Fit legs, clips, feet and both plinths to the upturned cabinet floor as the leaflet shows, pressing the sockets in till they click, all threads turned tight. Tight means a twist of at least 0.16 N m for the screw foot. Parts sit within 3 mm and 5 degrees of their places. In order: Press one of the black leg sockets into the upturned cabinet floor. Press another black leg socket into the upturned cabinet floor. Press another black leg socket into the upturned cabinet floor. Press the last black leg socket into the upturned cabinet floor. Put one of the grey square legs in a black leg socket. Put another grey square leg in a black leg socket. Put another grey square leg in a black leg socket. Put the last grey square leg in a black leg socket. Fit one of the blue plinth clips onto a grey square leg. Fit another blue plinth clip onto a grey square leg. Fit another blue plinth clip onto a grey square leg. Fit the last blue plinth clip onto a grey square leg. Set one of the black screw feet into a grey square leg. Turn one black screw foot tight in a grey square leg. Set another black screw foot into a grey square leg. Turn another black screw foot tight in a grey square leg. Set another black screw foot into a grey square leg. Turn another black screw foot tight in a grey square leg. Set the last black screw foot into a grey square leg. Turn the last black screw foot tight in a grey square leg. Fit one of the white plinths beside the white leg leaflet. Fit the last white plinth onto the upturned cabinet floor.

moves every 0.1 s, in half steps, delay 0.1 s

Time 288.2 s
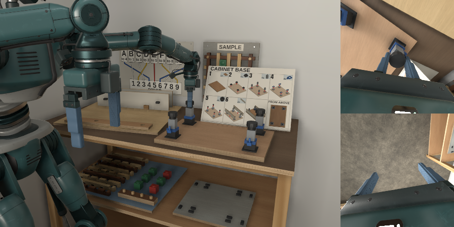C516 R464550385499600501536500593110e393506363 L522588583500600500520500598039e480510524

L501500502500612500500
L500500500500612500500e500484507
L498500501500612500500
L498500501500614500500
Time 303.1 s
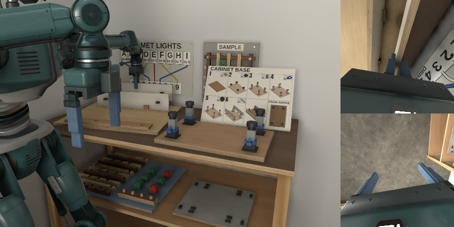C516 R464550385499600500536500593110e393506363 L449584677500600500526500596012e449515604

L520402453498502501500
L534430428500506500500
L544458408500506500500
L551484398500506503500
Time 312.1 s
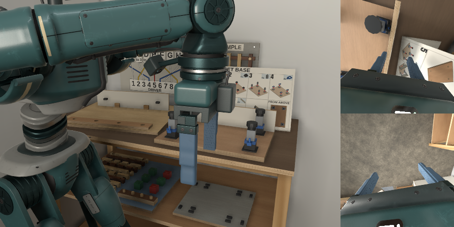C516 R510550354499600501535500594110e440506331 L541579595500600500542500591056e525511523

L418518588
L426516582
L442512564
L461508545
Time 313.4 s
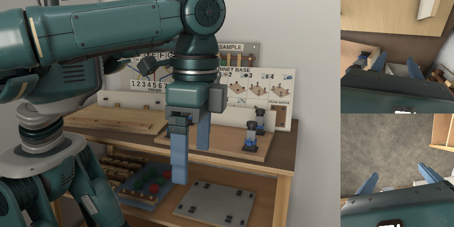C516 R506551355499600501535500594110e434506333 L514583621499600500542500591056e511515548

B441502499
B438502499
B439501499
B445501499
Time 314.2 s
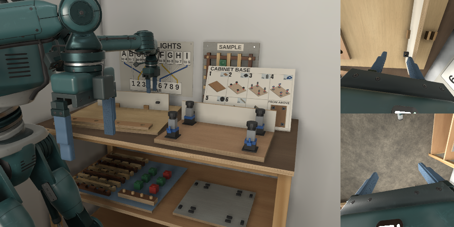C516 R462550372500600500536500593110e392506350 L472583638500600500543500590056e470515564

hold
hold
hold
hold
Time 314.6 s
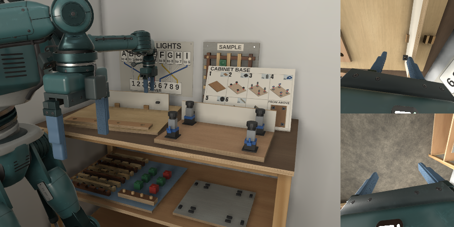C516 R461551373499600501536500593110e389506351 L470583639500600500543500590056e468515565

hold
hold
L485496513500498500500
L470492530500494500500
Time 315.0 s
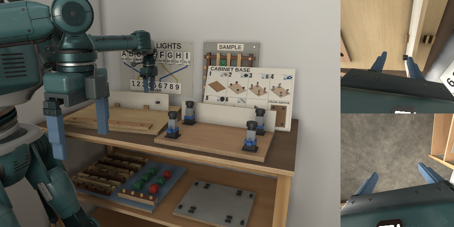C516 R461551373499600501536500593110e390506351 L470583639500600500543500590056e468515565

L450486546500488500500
L440484556500482500500
L437482560500482500500
L443484554500484500500
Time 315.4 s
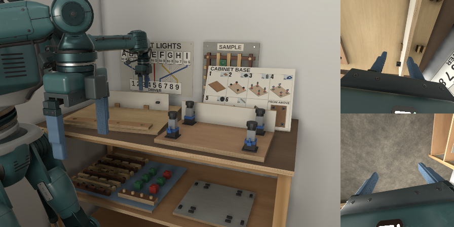C516 R460551373499600501536500593110e389506351 L461581648499600500535500594056e463514574

L456488542500490500500
L473492527502494499500
L487496512
L497500502500500500500
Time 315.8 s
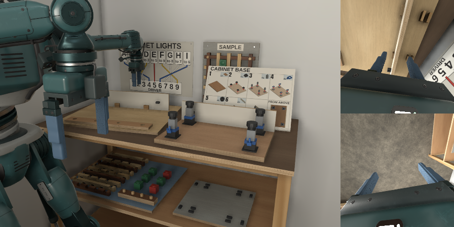C516 R460550373499600501536500593110e389506351 L451578657500600500527500596056e455514583

hold
hold
hold
L484516505500500500474
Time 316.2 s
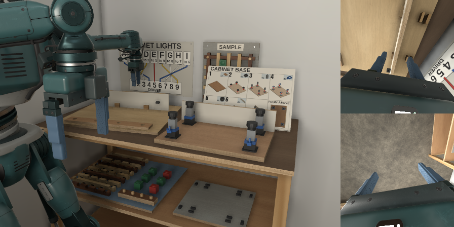C516 R460550373499600501536500593110e389506351 L451578657500600500527500596056e455514583

L467536509
L461560511
L471574508
L485566503
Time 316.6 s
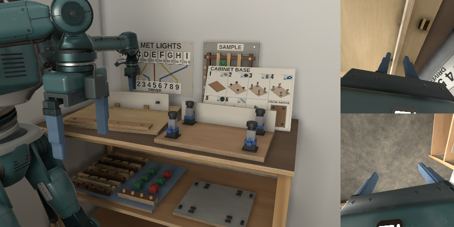C516 R460550373499600501536500593110e389506351 L444588659500600500527500596031e452516585

L496546501
L500524500
hold
hold
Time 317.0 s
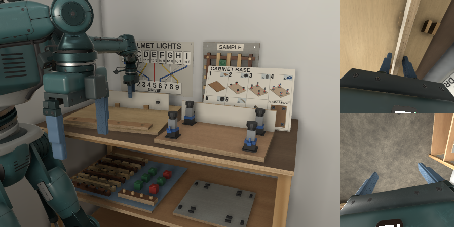C516 R460550373499600501536500593110e389506351 L443596659500600500527500596030e449519588

L501498502502500499477
hold
L500500500
hold
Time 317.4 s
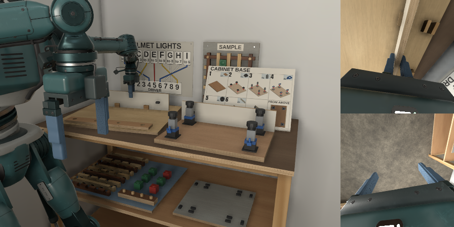C516 R460550373499600501536500593110e389506351 L444596659500600501527499596013e450519588

hold
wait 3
L500478500
L500452500
L500422500
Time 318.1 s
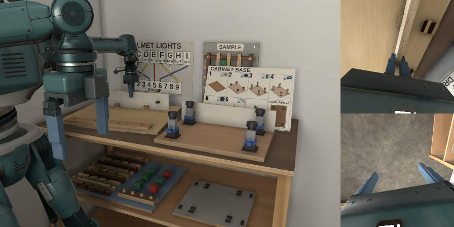C516 R460550373499600500536500593110e389506351 L443595659500600500527500596012e450519587

L502402496500502500500
L510404483498512501500
L518420467498526501500
L522448459500540500500
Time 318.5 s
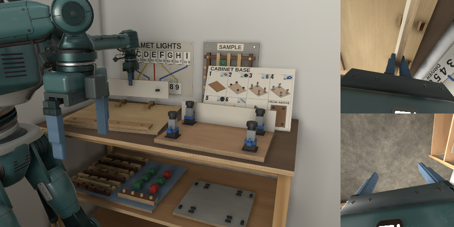C516 R460550373499600500536500593110e389506351 L444576658500600500531500595012e454513584

L524470458500548500500e535492460
L524482458500550500500
L522486459500550500500
L524488458500550500500
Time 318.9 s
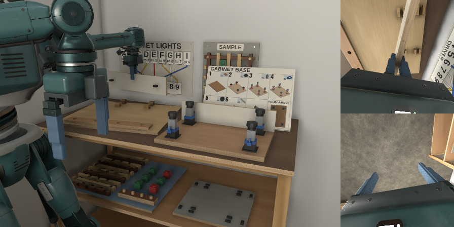C516 R460550373499600500536500593110e389506351 L449568649500600500560500580012e461510575

L523490456498550501500
L523492456498550501500
L523494456500550500500
L525494457500550500500
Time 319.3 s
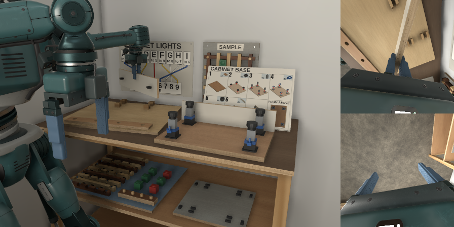C516 R460550373499600500536500593110e389506351 L454567640500600500586500552012e467509566

L525494457500552500500
L524494458499550498500
L523496456499550498500
L523496456498550501500
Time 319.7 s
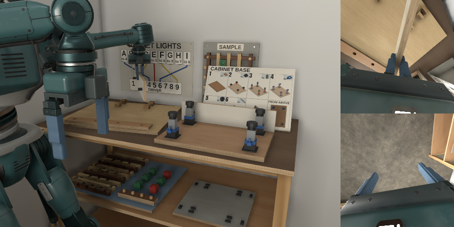C516 R460550373499600500536500593110e389506351 L459566631501600500599499516012e471507557

L523494456498550501500e514500458
L523494456500550500500
L523496456500550500500
L524496455500550500500
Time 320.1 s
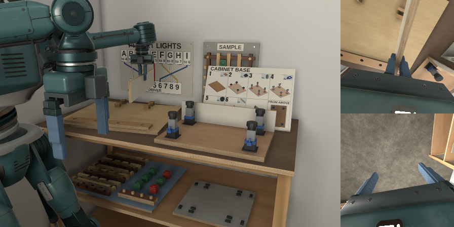C516 R460550373499600500536500593110e389506351 L464565622500600500598500478012e474506548

L524494458500550500500
L524494458500550500500
L524494458498550501500
L523494456497550500500
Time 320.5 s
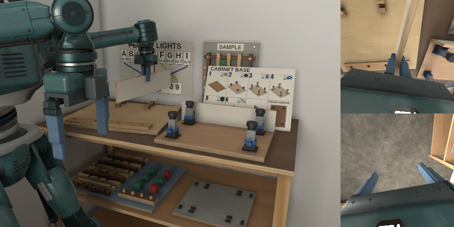C516 R460550373499600500536500593110e389506351 L469565613500600500582500443012e476504538

L524496455499550498500
L524496455500550500500
L524494458500550500500
L524494458500550500500
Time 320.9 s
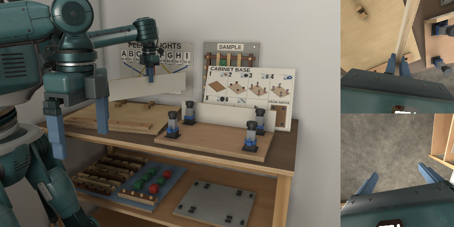C516 R460550373499600500536500593110e389506351 L474564603500600499555499416012e476503529

L523496456500550500500
L523494456498550501500
L524494458498550501500
L524494458499550498500
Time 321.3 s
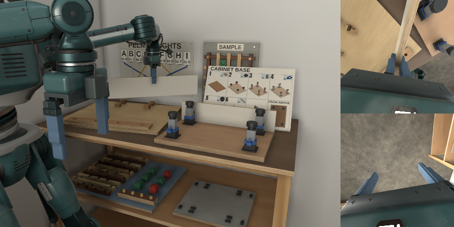C516 R460550373499600500536500593110e389506351 L479563594500600499520499402012e475501520

L523496456499550498500
L524494455500550500500
L526494454500548500500
L534494441500542500500
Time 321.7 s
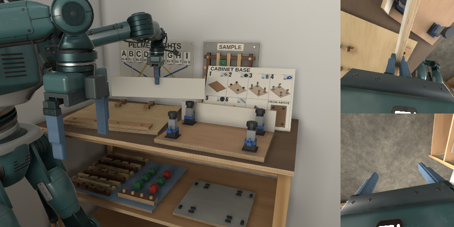C516 R460550373499600500536500593110e389506351 L485563585500600499482499402012e473499512

L540494426500532500500
L549492410500520500500
L553490402
L556490397
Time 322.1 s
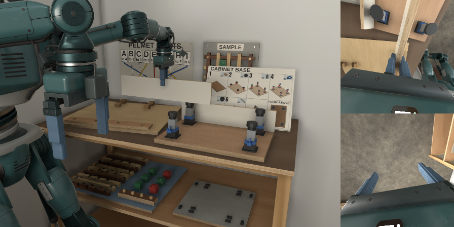C516 R460550373499600500536500593110e389506351 L493562570499600499458499409012e469499499

L556492397
L556492397
L556492397
L555492398
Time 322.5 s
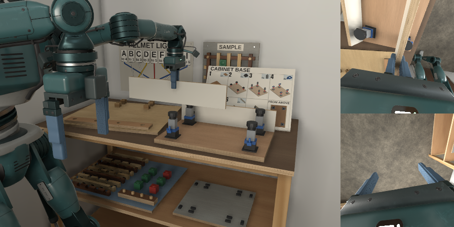C516 R460550373499600500536500593110e389506351 L505560548499600500458499409012e463501486

L556496400
L555506403
L554520404
L544546418
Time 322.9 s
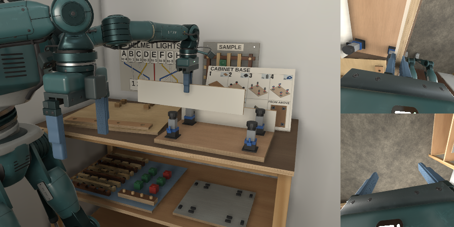C516 R460550373499600500536500593110e389506351 L517560526499600500458499409012e459503480

L533564436
L520562463
L509546486
L502524499
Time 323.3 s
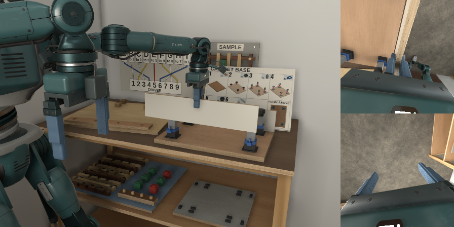C516 R461551373499600501536500593110e389506351 L524572512499600499458499409012e458510478

hold
hold
hold
hold
L513512501
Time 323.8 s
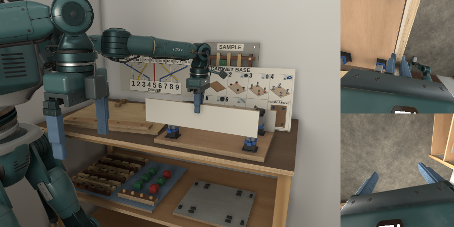C516 R460551373499600501536500593110e389506351 L525575512500600499458499409012e459511478

L528526502
L534542503502500499500
L532548499
L522550499
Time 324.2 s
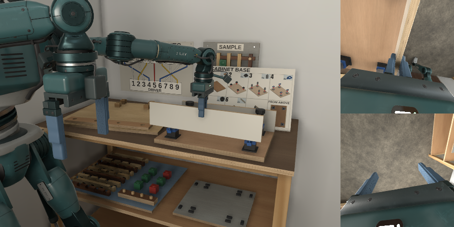C516 R461551373499600501536500593110e389506351 L529581512500600500458500409012e462515482

L511542502
L504528502
L500516500
L499506498
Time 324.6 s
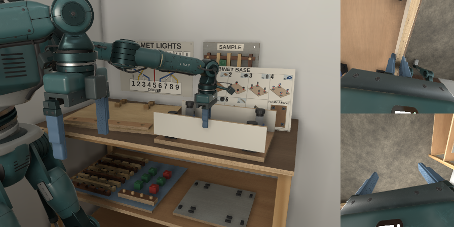C516 R461551373499600501536500593110e389506351 L532590512500600500458500409012e464520485

L499506498
L500510500
L500510500
L498510501
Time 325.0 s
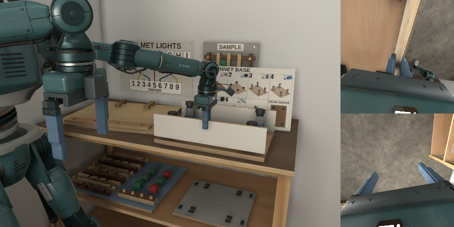C516 R460550373499600501536500593110e389506351 L533591512501600500458500409012e464521485

hold
hold
L500510503
hold
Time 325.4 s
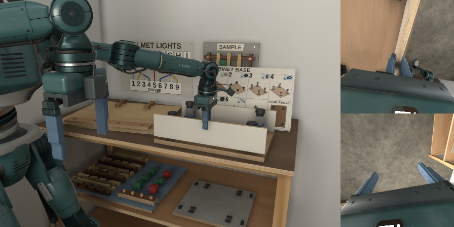C516 R460550373499600501536500593110e389506351 L533591512501600500458500409012e464521485

hold
hold
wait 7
L500508503
L500500503
